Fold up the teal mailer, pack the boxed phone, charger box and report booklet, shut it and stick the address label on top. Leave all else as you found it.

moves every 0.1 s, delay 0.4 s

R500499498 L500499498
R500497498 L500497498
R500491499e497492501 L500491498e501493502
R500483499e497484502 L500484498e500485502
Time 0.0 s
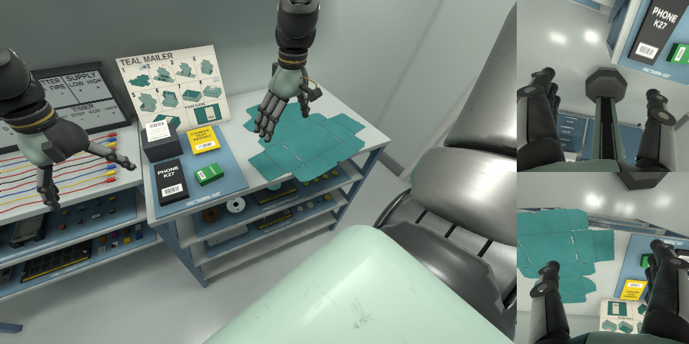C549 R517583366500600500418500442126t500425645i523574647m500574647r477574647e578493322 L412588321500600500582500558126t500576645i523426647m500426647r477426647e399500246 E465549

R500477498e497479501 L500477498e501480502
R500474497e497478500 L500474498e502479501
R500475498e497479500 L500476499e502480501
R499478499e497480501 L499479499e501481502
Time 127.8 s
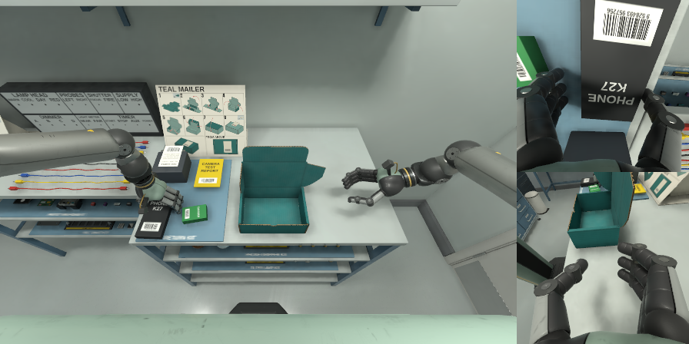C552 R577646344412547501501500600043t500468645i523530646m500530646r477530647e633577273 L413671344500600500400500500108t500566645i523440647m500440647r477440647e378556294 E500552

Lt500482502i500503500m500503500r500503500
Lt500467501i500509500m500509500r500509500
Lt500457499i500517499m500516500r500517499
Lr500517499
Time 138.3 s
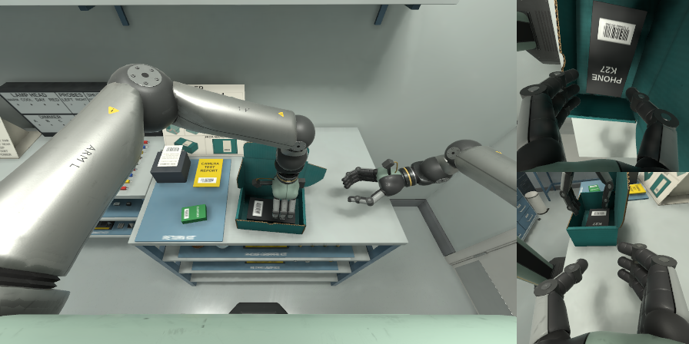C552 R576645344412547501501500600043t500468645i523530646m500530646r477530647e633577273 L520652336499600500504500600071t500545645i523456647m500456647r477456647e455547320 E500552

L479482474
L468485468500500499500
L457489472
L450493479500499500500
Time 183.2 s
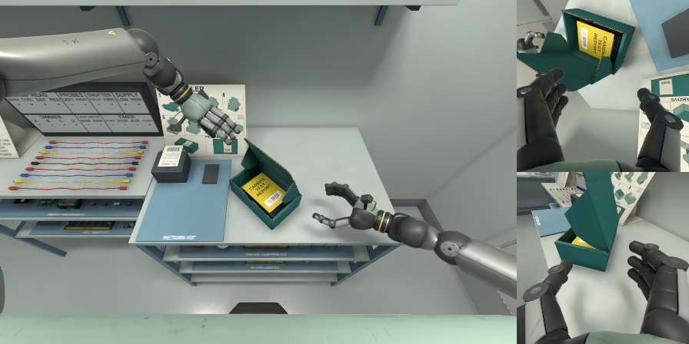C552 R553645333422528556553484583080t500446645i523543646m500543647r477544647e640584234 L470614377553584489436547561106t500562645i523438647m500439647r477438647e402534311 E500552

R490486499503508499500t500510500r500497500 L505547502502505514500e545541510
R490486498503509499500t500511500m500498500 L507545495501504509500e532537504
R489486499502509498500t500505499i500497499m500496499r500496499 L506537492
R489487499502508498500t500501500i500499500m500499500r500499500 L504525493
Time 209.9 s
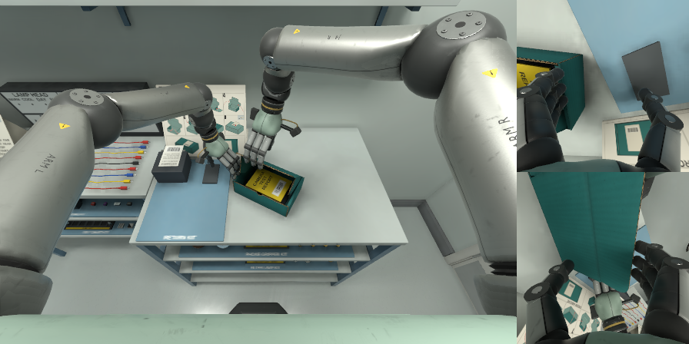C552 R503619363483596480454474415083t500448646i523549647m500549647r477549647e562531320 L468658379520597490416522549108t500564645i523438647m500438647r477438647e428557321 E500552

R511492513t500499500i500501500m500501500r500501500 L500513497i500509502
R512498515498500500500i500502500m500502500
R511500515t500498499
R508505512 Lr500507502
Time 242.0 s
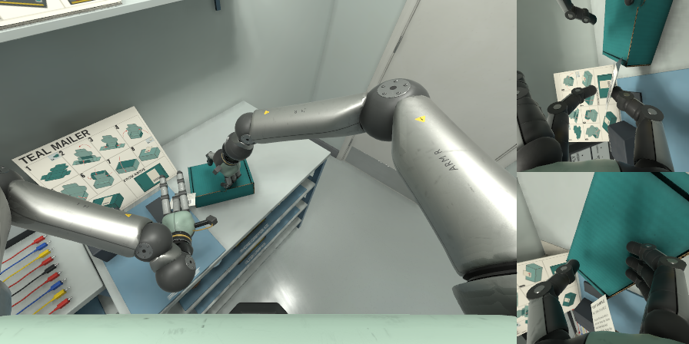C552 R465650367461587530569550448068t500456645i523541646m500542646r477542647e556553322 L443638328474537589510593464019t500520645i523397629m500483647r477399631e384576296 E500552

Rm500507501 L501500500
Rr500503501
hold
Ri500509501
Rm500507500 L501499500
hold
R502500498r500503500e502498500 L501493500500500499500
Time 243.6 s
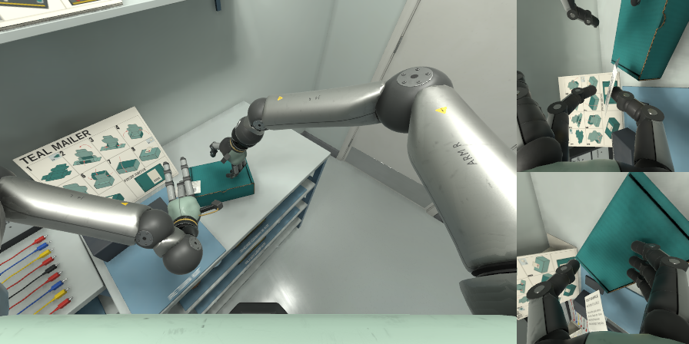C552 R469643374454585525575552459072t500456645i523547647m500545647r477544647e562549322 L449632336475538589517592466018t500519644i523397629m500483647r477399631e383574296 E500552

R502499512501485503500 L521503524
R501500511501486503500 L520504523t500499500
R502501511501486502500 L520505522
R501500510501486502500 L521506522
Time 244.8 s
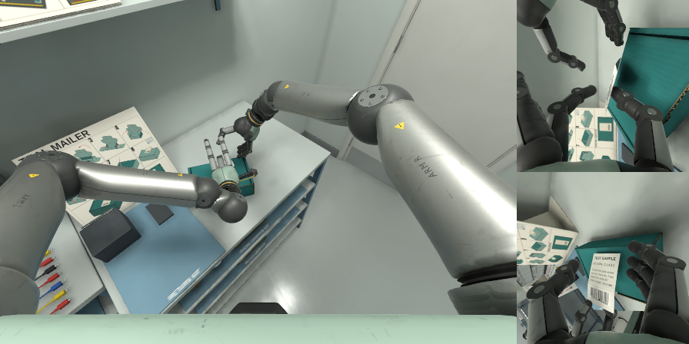C552 R474641390439580498579561504070t500456645i523544647m500543647r477544647e551555321 L471639365476537590522592468019t500519645i523397629m500483647r477399631e403580307 E500552

R495502496 L501510495
R492503494 L501507496
R487505492 L501504497
R482506491 L501501498
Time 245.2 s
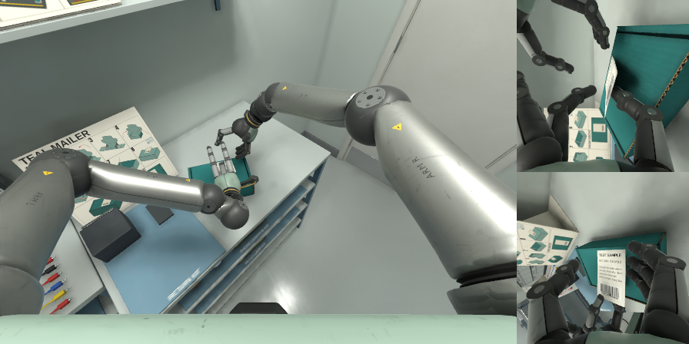C552 R472641389439580498579561503070t500456645i523544647m500543647r477544647e550556321 L472646363476537590522592468019t500519645i523397629m500483647r477399631e407581309 E500552

R483508491
R490509493
R497510496
R499510497
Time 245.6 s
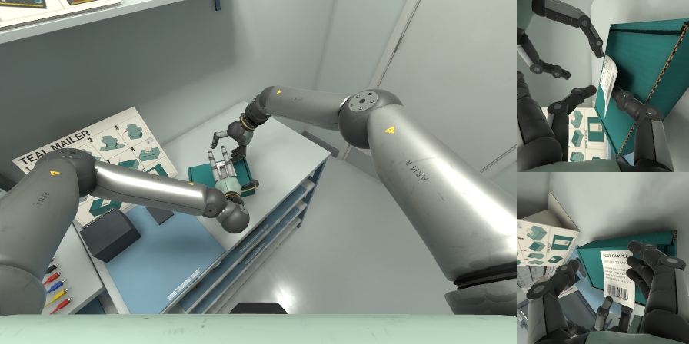C552 R468644387439580498579561503070t500456645i523544647m500543647r477544647e548557321 L472649362476537590522592468019t500519645i523397629m500483647r477399631e409581310 E500552

R500509497
R501508497i500499499
R500507497
R499506497500499500500m500505501
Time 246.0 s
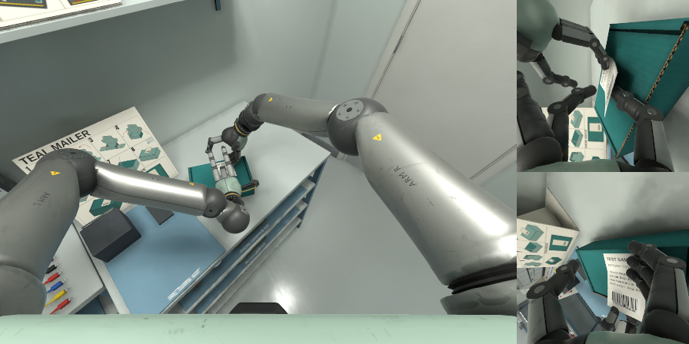C552 R463648385439580498580561503070t500456645i523544647m500543647r477543647e544561320 L472649362476537590522592468019t500519645i523397629m500483647r477399631e409581310 E500552

Ri500501500m500507501r500506501
Rm500508501r500507501
Rm500509501r500508500 Lt500499499
Rm500510501r500509500
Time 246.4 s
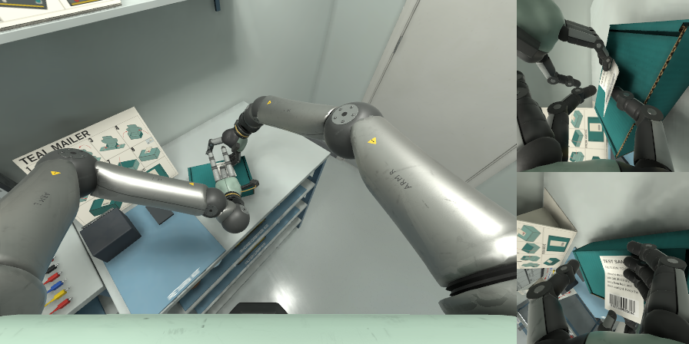C552 R463649386440580498580560503065t500456645i523542647m500538646r477539646e542562320 L472649363476537590522592468019t500520645i523397629m500483647r477399631e409581310 E500552

Rm500510501r500510500
Rm500511502 L499500499
Rr500510501
Rm500512502r500511501
Rm500512501
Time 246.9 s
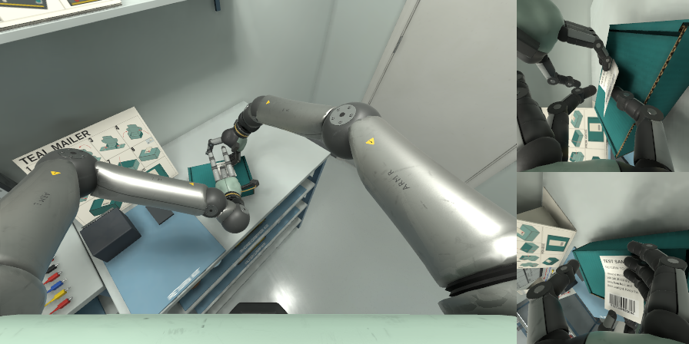C552 R463649386441580498580559504066t500456645i523543647m500539646r477539646e541562320 L472649363476537590522592468019t500520645i523397629m500483647r477399631e409581310 E500552

Rm500513501r500511501
L500499499t500498500
Rm500513501r500511500 L501499495
Rm500514500r500512500 L502499491
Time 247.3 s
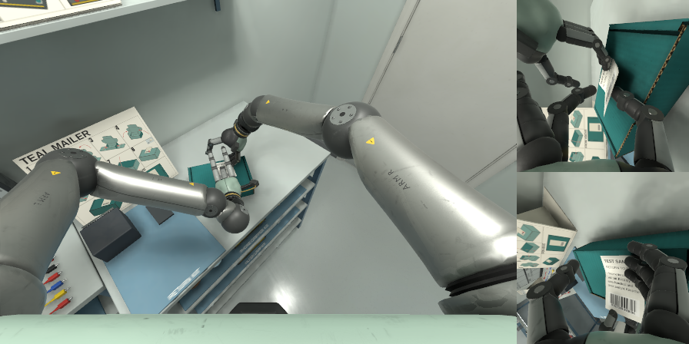C552 R463649386440580498580560504067t500456645i523543647m500540646r477541646e541562320 L472649363476537590522592468019t500520645i523397629m500483647r477399631e409581310 E500552

L504499489
L505499486t500496498
Rm500515500r500512500 L506498482t500494497
Rr500512500 L505497483t500497499
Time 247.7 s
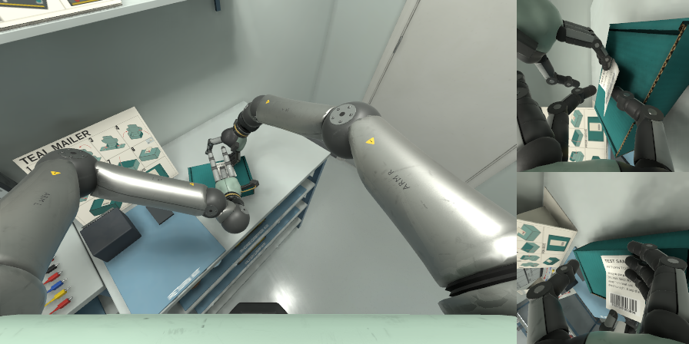C552 R463649386440580498580560504067t500456645i523543647m500541647r477541647e541562320 L472649362476537590522592468020t500521646i523397629m500483647r477399631e409581310 E500552

L503498485t500499500
Rm500515500 L503498484
Rr500512500 L503498486
L502498490
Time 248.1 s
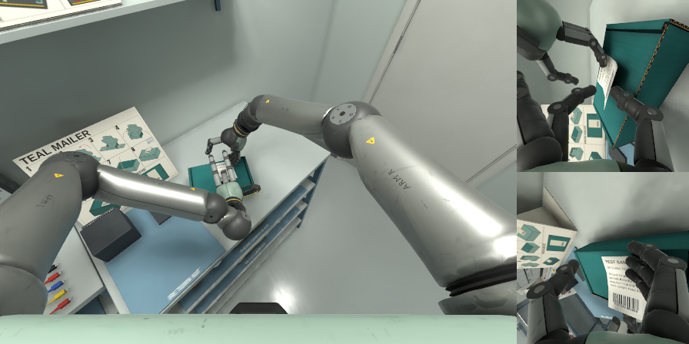C552 R463649386441580498580559504068t500456645i523543647m500542646r477542646e541562320 L473649357476537590522592468018t500519645i523397629m500483647r477399631e410583310 E500552

L501499495
hold
hold
Rm500516501
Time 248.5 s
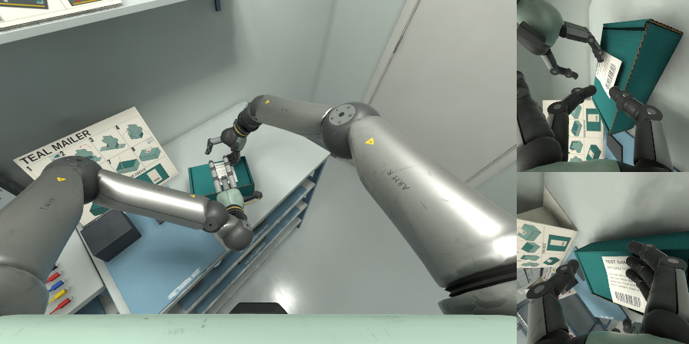C552 R463649386440580498580560504069t500456645i523543647m500542646r477543646e541562320 L474648351476537590522592468017t500518645i523397629m500483647r477399631e410585309 E500552

hold
hold
Rm500516500 L501500500
L501500501
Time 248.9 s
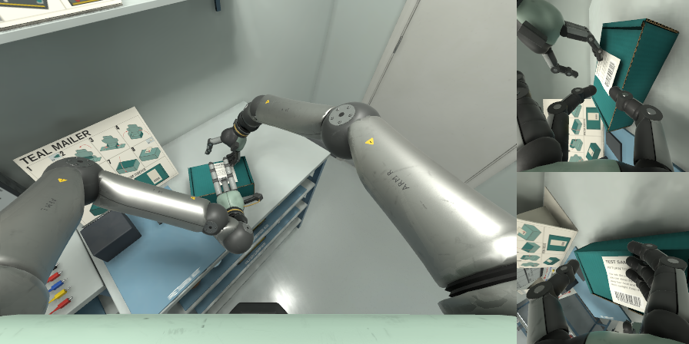C552 R463649386440580498580560504069t500456645i523543647m500542646r477543646e541562320 L475648349476537590522592468017t500518645i523397629m500483647r477399631e410586309 E500552

Rm500517500
hold
hold
Rr500512501 L493493487
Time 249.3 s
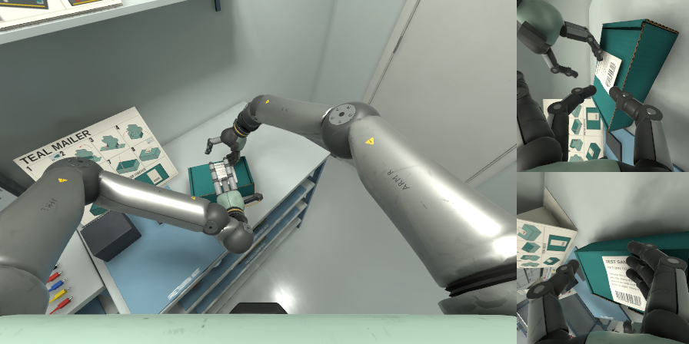C552 R463649386440580498580560504069t500456645i523543647m500542647r477543646e541562320 L475648350476537590522592468017t500518645i523397629m500483647r477399631e410586309 E500552

R502509497499501501500 L485487474
R500509495499507499500m500517499 L477486470
R497509493499514498500m500518499 L470487472
R495509490499516498500r500511500 L465488475
R495510487498516498500m500516499 L462489475
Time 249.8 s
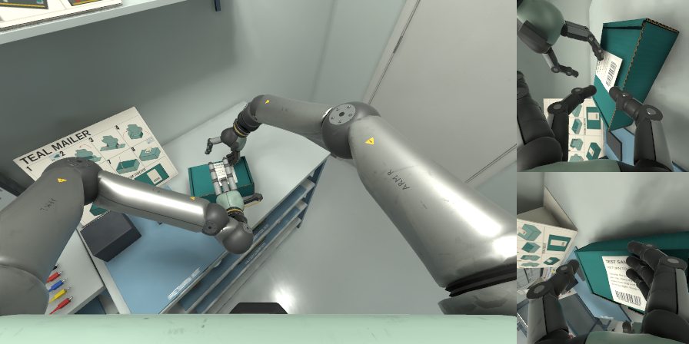C552 R463649386440580498580560504069t500456645i523543647m500542647r477543647e541562320 L473647347476537590522592468017t500518645i523397629m500483647r477399631e408585308 E500552

R496510485498517498500 L462489476
R497510485498517498500m500513499r500508500 L464489478
R498510484498517499500 L473492483500499500500
R499509484498517499500m500511500r500508500 L483495489
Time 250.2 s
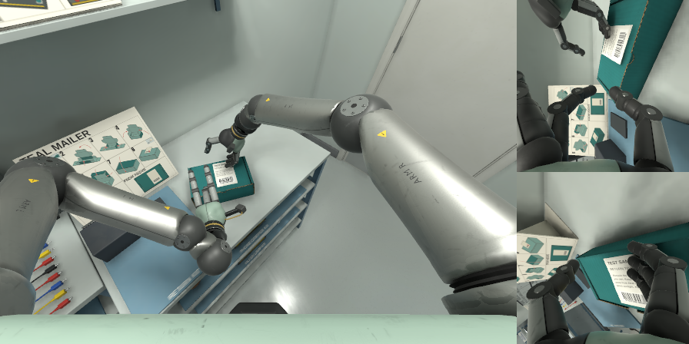C552 R462648386444582508582557491072t500456645i523543647m500545647r477545647e545559321 L461641335477537590522592468017t500518645i523397629m500483647r477399631e398580305 E500552

R501509483498515500500m500510500r500508500 L493498495
R502509483499511500500m500509500 L499499499
R504508481499507500500m500509500r500507500
R506508481499505500500m500509500r500506500
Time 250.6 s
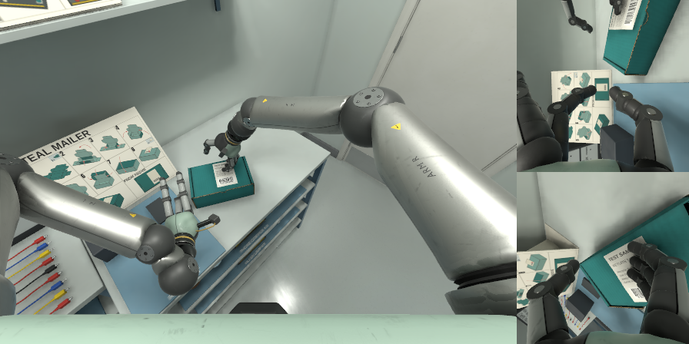C552 R461649382451585519580553470074t500456645i523543647m500547646r477545647e549556322 L446637326477537590522592468017t500518645i523397629m500483647r477399631e387573300 E500552

R507507481499505500500
R507507480499505500500r500506500 L501499499
R507506480500504501500m500510501r500506500
R507506481500503501500m500509501r500505500
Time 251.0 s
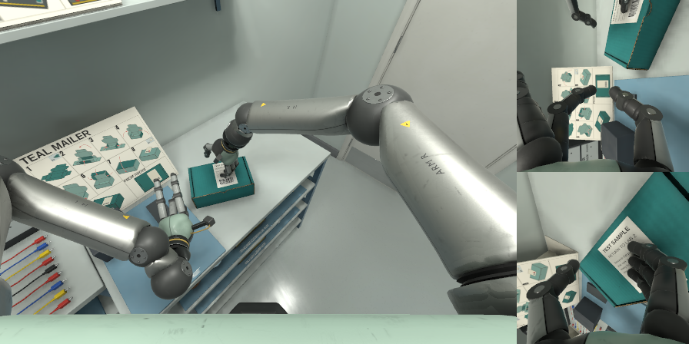C552 R462649377456586526574551456072t500456645i523543647m500545646r477545647e552556322 L444636325476537590523592468017t500518645i523397629m500483647r477399631e386572299 E500552

R505508487499502500500
R503509493
Ri500502500
Rm500511500
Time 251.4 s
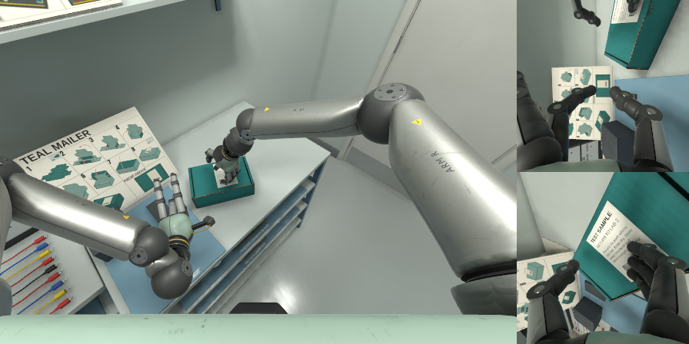C552 R464650370459586529572550452071t500456645i523542647m500544646r477544647e556555322 L444636325476537590523592468017t500518645i523397629m500483647r477399631e386572299 E500552

Ri500503500m500512500r500505501
Ri500504500
hold
Rm500513500
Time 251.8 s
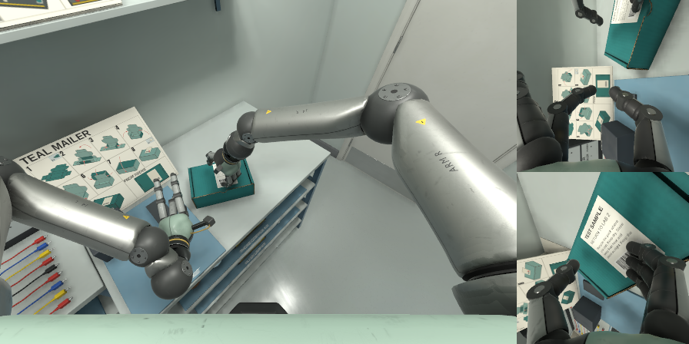C552 R465650368460587529571550450068t500456645i523541646m500542647r477543646e557555322 L444636325476537590522592468017t500518645i523397629m500483647r477399631e386572299 E500552

R502506496i500505500m500513499 Lt500502500m500498500
R502494496 Lt500506500m500495500
R504480496500501501500t500499500i500507500m500515499r500507500 Lt500509500m500491500
R514473499500503500500t500495500i500506500m500510499r500506499 Lt500511500m500489500
R527475501498505499500t500492500i500506500m500502500r500505499 Lt500512500m500488500
R542481502497508497500t500489499i500508500m500500501r500506499e525482498 Lt500513500m500488500
R553486503496510496500t500488500i500509500m500502501r500508500e530482496 Lt500511500m500490500
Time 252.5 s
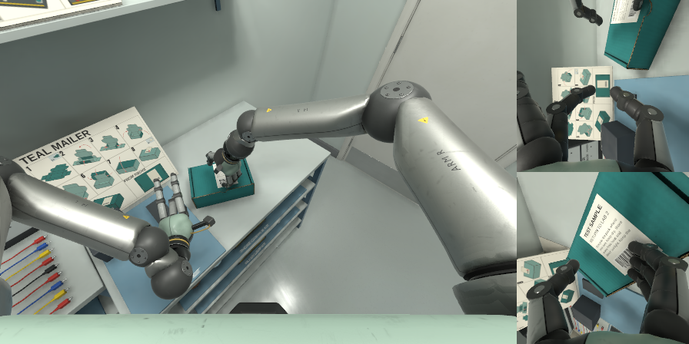C552 R465648367460587528571549450077t500456645i523545646m500550646r477547647e558554322 L444636325476537590523592468023t500521645i523397629m500481647r477399631e386572298 E500552

R557489503496511496500r500506500 Lt500508500m500493500
R557490503496511496500
R556490503496510495500
R553490503496509495500
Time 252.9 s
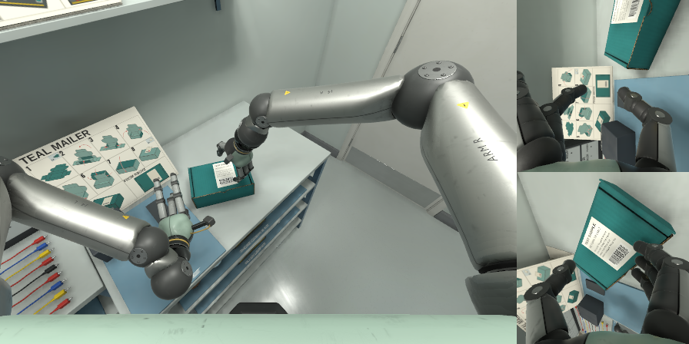C552 R479638368465589529567545442090t500448645i523552647m500555646r477553646e567546322 L444636325476537590522592468048t500533645i523397629m500467647r477399631e386572298 E500552

R539493502496507497500
R524495501498505498500
R511498500
R503499499
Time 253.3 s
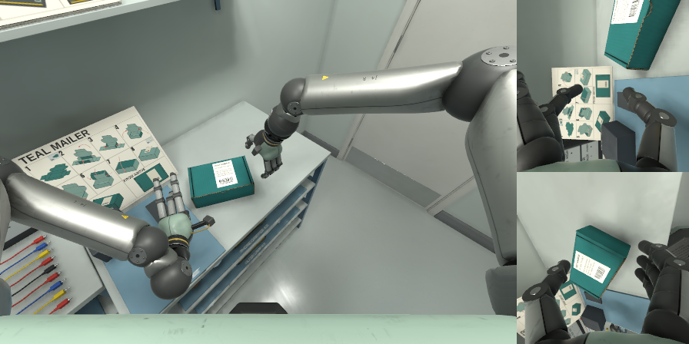C552 R503634369475593529560538429099t500442645i523557647m500558647r477557647e582540318 L444636325476537590522592468059t500539645i523397629m500462647r477399631e385572298 E500552

hold
hold
R501499499
hold
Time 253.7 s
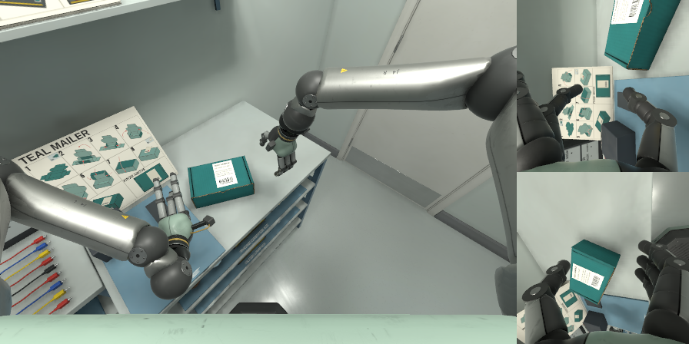C552 R512632370479594528556535425099t500441645i523557647m500558647r477557647e588538316 L444636325476537590522592468059t500539645i523397629m500462647r477399631e385572298 E500552

L501499498
R501500500
hold
hold
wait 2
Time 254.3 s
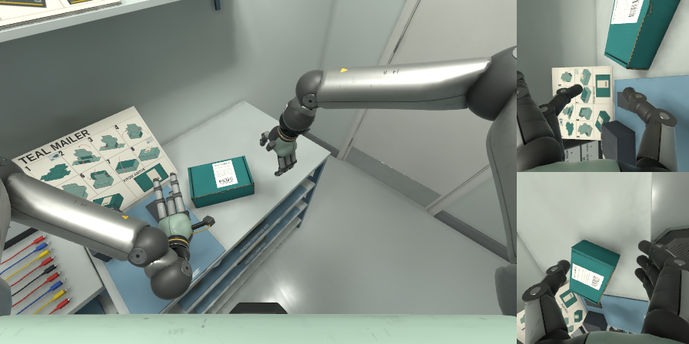C552 R513632370479594528556534425099t500441645i523557647m500558647r477557647e588538316 L444636324476537590522592468059t500539645i523397629m500462647r477399631e385572298 E500552

hold
hold
hold
hold
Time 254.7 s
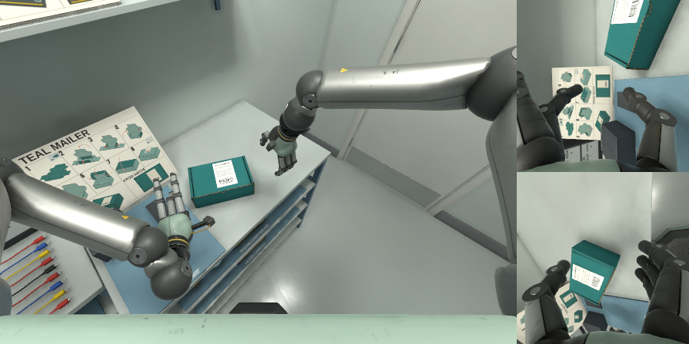C552 R513633370479594528556534425099t500441645i523557647m500558647r477557647e588539316 L444636324476537590522592468059t500539645i523397629m500462647r477399631e385572298 E500552

hold
hold
hold
hold
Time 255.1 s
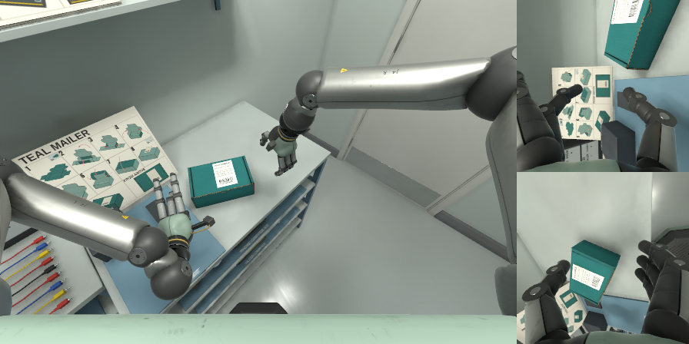C552 R513633370479594528556534425099t500441645i523557647m500558647r477557647e588539316 L444636324476537590522592468059t500539645i523397629m500462647r477399631e385572298 E500552

done
